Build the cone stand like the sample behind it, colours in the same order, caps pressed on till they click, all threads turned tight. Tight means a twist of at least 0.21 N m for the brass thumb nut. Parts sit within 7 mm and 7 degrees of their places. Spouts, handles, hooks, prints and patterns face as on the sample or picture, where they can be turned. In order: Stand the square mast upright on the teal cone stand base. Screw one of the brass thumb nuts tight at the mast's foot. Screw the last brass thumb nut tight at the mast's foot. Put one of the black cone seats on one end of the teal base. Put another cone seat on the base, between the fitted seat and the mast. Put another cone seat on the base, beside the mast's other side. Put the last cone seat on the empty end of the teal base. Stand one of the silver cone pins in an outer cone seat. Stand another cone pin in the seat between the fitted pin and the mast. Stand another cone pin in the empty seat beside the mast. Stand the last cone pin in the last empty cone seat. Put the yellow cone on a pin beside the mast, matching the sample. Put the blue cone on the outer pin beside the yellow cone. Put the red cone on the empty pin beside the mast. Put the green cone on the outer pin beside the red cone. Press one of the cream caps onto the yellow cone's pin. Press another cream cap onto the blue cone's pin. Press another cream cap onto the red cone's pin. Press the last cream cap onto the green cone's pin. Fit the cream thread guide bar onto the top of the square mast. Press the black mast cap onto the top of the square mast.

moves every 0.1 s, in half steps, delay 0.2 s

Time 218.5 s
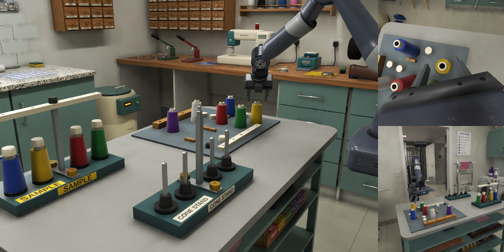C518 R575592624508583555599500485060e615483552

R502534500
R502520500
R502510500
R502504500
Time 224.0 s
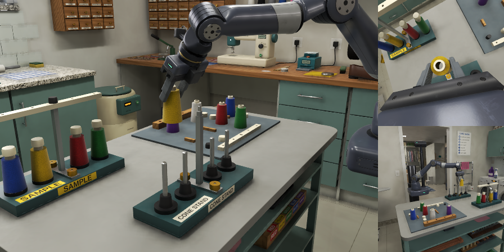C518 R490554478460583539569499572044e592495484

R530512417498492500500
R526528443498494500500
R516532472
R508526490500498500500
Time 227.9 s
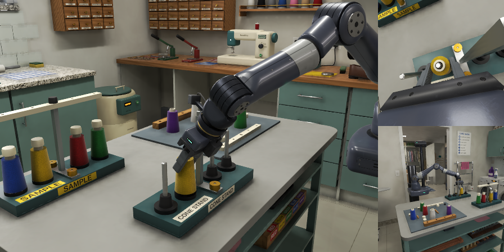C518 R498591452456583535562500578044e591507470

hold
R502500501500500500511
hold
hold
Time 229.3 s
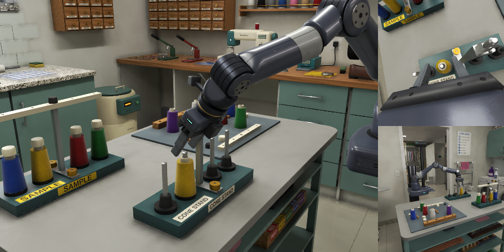C518 R498573452456583535562500579060e595499472

R506418515
R508440535
R515458554
R520476576
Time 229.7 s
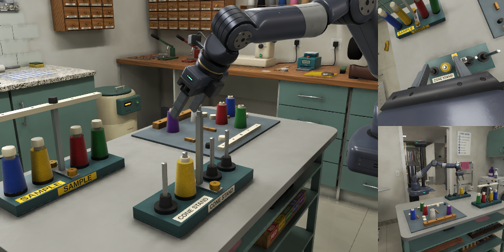C518 R498553454456583535562500579061e599492475

R523490591
R527498607
R529498615
R532498620
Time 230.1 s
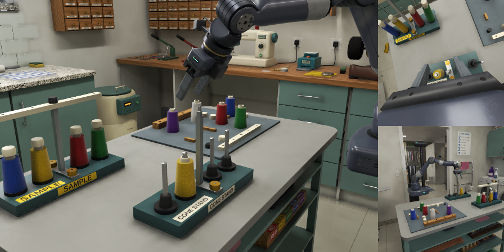C518 R503549471456583535562500579061e606481486

R531498618
R530498620
R529498616
R531500618
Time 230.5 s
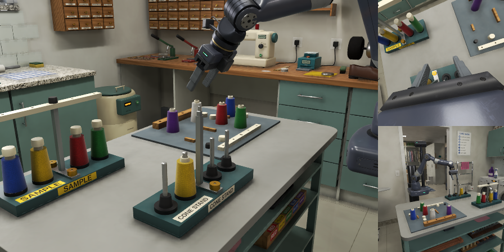C518 R509549494456583535562500579061e612474496

R531500616
R530498620
R529498616
R529498618
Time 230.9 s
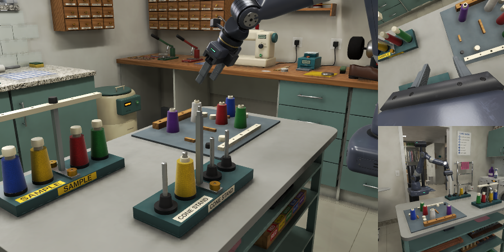C518 R515549520456583535562500579061e619468506

R529498616
R531498618
R532498620
R529498618
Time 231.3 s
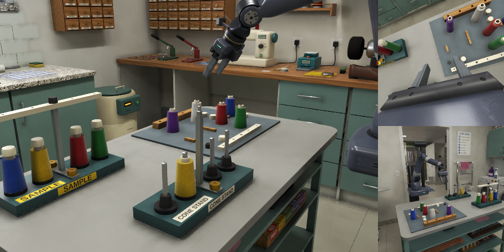C518 R521549546456583534562500579061e624466515

R530498620
R529498616
R529498618
R531500618
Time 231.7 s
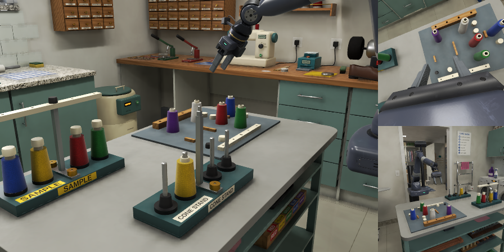C518 R528549572456583534562500579061e626466523

R531498616
R529498616
R529498616
R529498618
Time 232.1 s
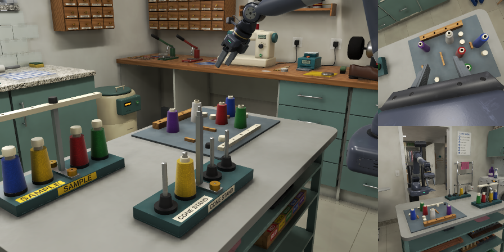C518 R535549601456583534562500579061e625470537

R531498618
R529498615
R529500615
R528510613
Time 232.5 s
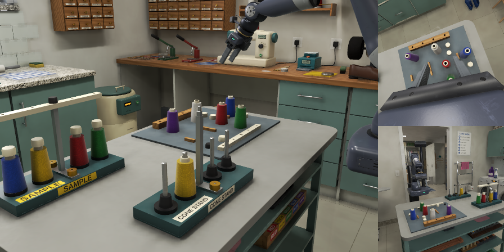C518 R541549624457583534562500579061e624475547

R528528602
R518564570
R510596535
R504610509
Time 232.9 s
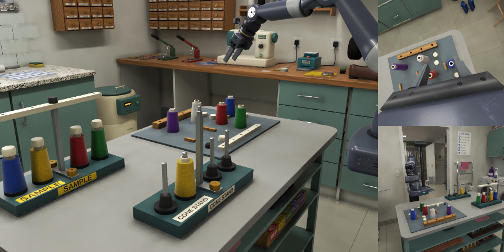C518 R547553649457583534562500579061e622486562

R502610501
R502592500
R501574498
R501552498
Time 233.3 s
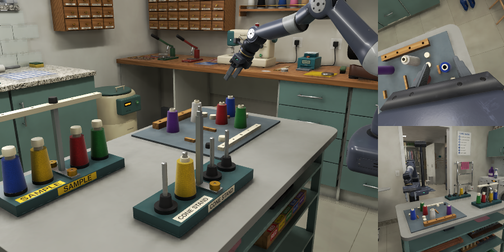C518 R548578654457583534562500579061e618497570

R501536498
R501514498
R501504498
hold
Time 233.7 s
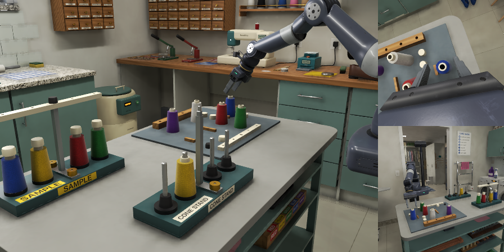C518 R548588653456583534562500579061e617500572

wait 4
R499498496
hold
R501498498
hold
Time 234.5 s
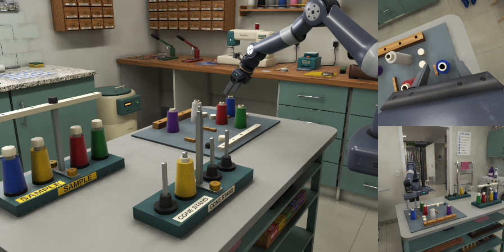C518 R548589653456583534562500579061e617500572

hold
R502506500
R501516498
R501532498
R502542500
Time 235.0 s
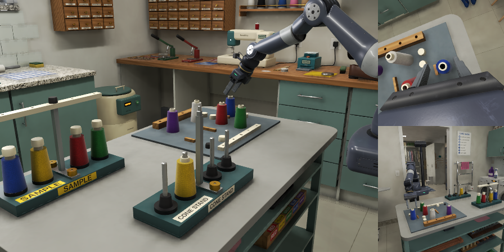C518 R548590653457583534562500579061e617501573

R502540500
R502532500
R501522498
R501512498
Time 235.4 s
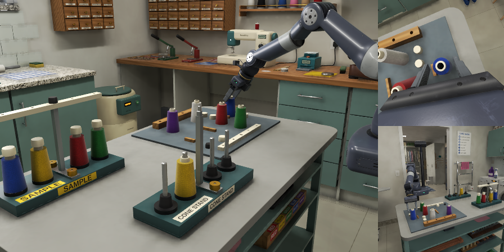C518 R548598653456583534562500579061e615505574

hold
hold
R502498500500500500460
R502498500500500500460
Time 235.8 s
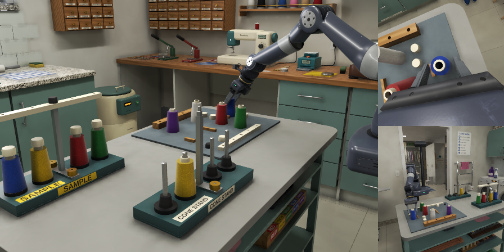C518 R548602653456583534562500579061e615506575

R502498500500500500460
R502498500500500500460
R502498500500500500490
R502498500500500500490
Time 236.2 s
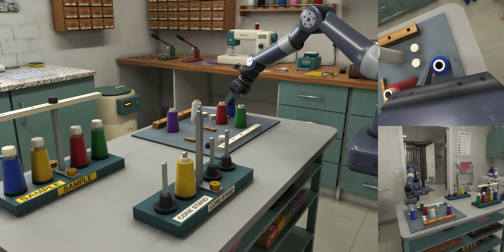C518 R548602653457583534562500579044e615506575

R501498498500500500490
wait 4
R502486500
R502472500
R499448496
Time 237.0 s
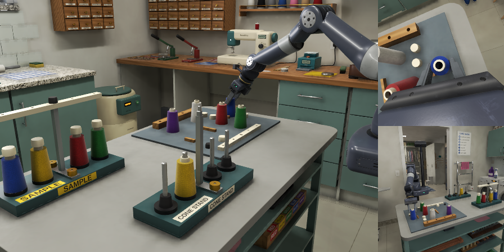C518 R548602653457583534562500579043e615506575

R496428491
R487410472500494500500
R477406452500490500500
R465416428500488500500
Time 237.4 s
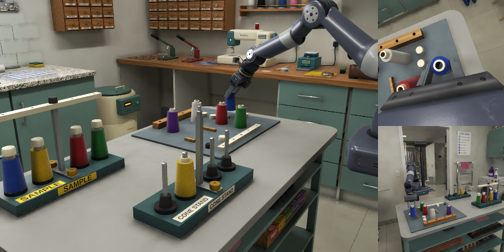C518 R547591652457583534562500579043e616501572

R458436409500486500500
R453456396500484500500
R452472390500484500500
R453482388500482500500
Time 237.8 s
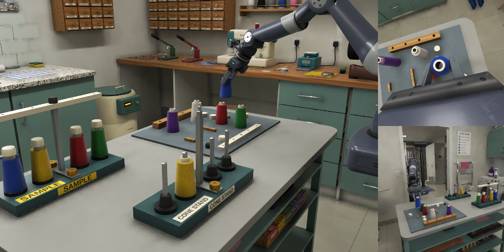C518 R540574638454583530555500584043e617489562

R455486387498480500500
R458486389498480500500
R457486387500480500500
R457486385500478500500
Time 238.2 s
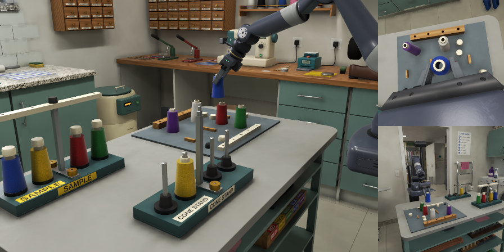C518 R529570613450583524543500590043e615482550

R458486382500478500500
R461486384498478500500
R464486387499476502500
R466486387500476502500
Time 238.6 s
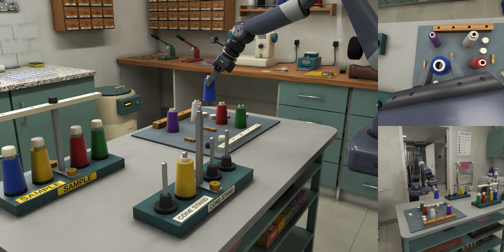C518 R519567588447584516528499596043e613478539

R465486383500476500500
R467486383498476500500
R469486382498476500500
R471486384500476500500
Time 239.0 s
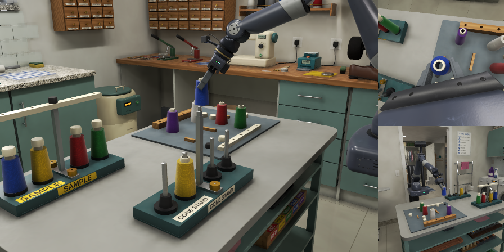C518 R511565563445583506510499599043e612476530

R471486382500476500500
R475486383500476500500
R477486384498476500500
R477486382499476502500
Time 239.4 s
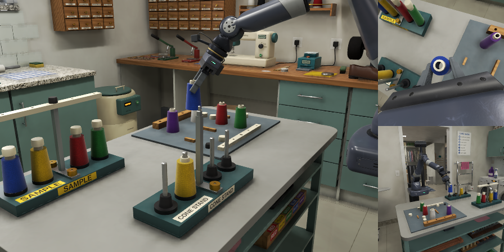C518 R503562537445584496492500600043e609475522

R479486384500478500500
R479484382500478500500
R481486381498478500500
R483486381499478502500
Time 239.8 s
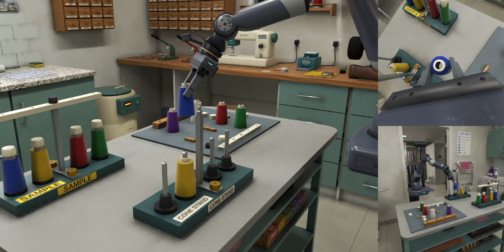C518 R497559511447584486475500597043e606477513

R485486380500480502500
R485486380500480500500
R487486382498480500500
R487486380498482500500
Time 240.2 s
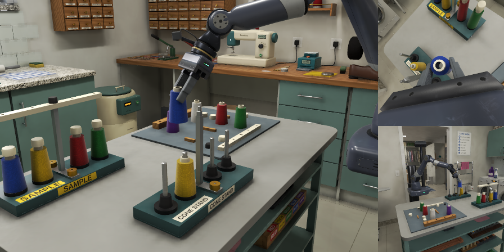C518 R492557481450584477458499591043e601482502

R489488381500484500500
R491492381500486500500
R491500389499488502500
R495510407499490502500
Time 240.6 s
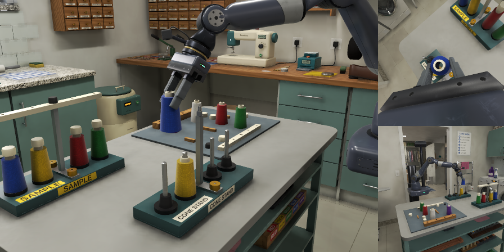C518 R489555457454584471447500585043e596487494

R498522429500492500500
R501526459
R502526483
R503520497
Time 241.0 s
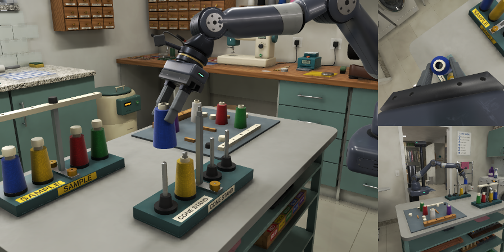C518 R487557436456584468441500581043e592496484

R502514500
R502506501
R502500501
hold
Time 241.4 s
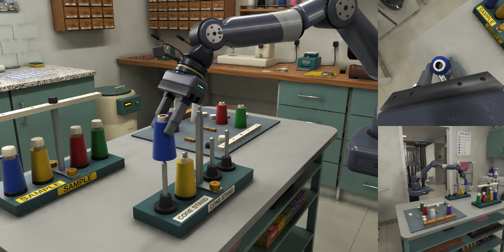C518 R487562434456584468441500580043e591498483

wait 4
R503498503
hold
hold
hold
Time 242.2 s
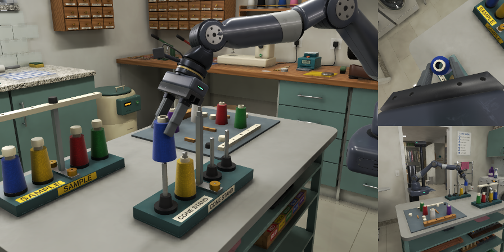C518 R487563434456584468441500580043e591498483

R502506501
R502514501499500502500
R502516501
R500514502
R502516501
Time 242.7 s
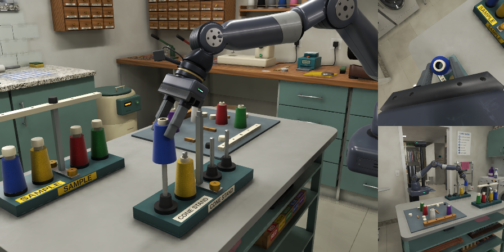C518 R487565434455583467441500580043e591498483

R502516501
R502508501
R502502501
hold
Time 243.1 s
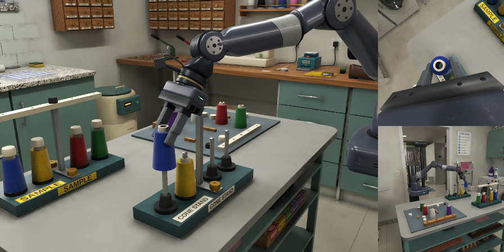C518 R487569434455583467441500580043e590499483

hold
R502518501
R502538501
R502548501
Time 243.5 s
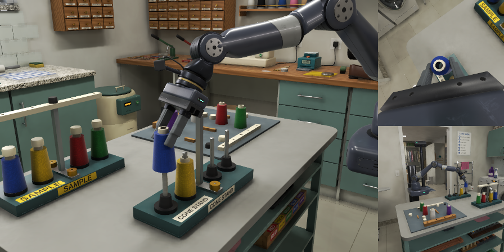C518 R486569434455583467441500580043e590499483

R502550501
R502550500
R502548501
R504546501
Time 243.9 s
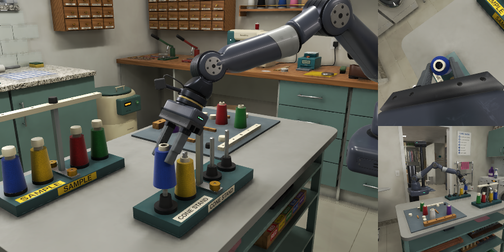C518 R486581434455583467441500580043e588502482

R502544501
R502534500
R502520501
hold
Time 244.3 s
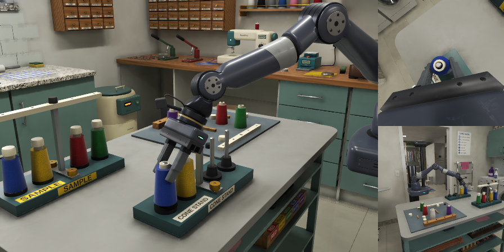C518 R487591434455583467440500580043e586507481

R502500501
hold
hold
R502500501500500500512
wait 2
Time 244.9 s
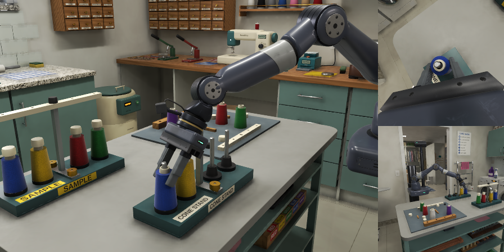C518 R487593434455583467440500580043e585508481

R502496500
hold
hold
hold
R502478501
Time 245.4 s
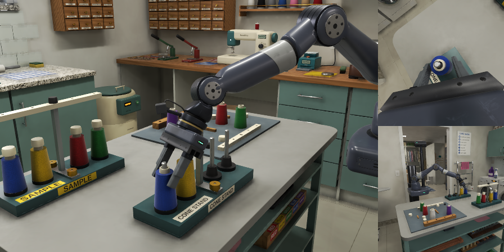C518 R487593434455583467440500580055e585508481

R503452503
R499422515500502500500
R495406532501504498506
R490414564501508498500
R487436593501510498500
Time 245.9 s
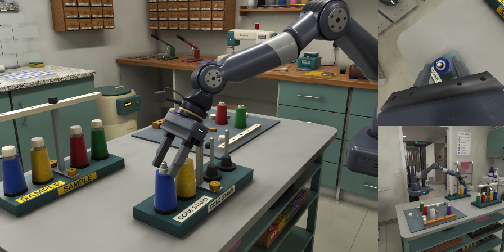C518 R487584436455583467441500581055e587504482

R487460612503512495500
R489476620503514495500
R493492621503516495500
R495496622503516495500
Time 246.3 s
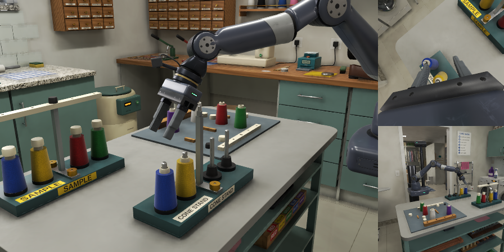C518 R484569454455585472447500585061e589496491

R500498623503516495500
R502498623503518493500
R506500622503520493500
R510500621504520493500
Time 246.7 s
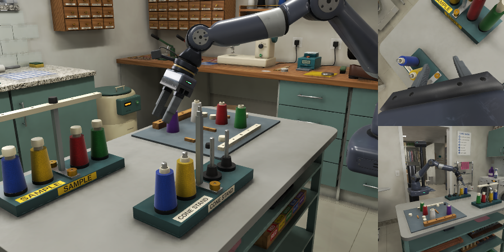C518 R482568481455587479458500591061e590493502

R514498622504520493500
R516498624503520493500
R522500620503520493500
R526500619503522493500
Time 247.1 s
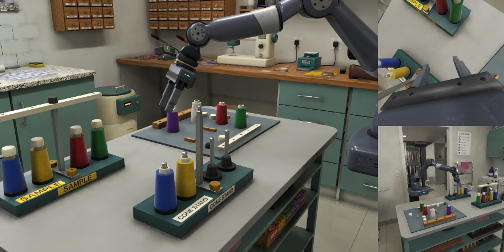C518 R484568508458590487472500596061e590492512

R529498616502522491500
R531498618502522491500
R536500619502522491500
R542498618501522494500
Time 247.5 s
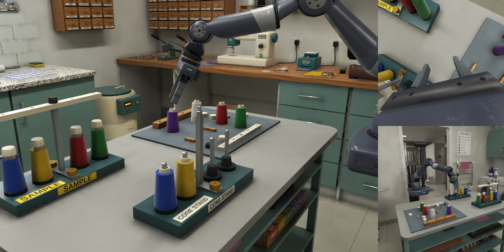C518 R489569534461592495487500599061e592491522

R545498615501520494500
R549498612500520492500
R552498611500520492500
R554498609500520492500
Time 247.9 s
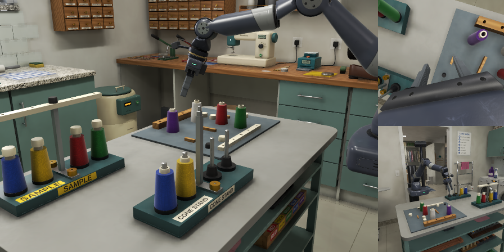C518 R498569560466594501504500600061e595491532

R558498608501520494500
R559500605499518494500
R563500602499518494500
R565504602499516494500
